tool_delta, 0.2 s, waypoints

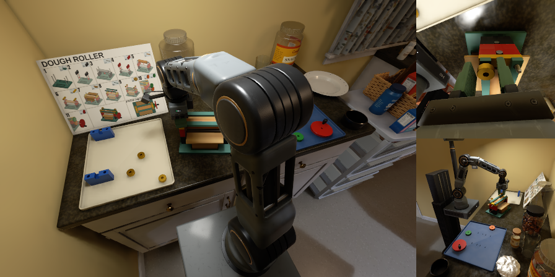R -98 457 454, 0 100 0, -17 0 98, 37. Base. Camera 602, 0 78 63, 100 0 0

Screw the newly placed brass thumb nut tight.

R500500499500500447500 B500500500
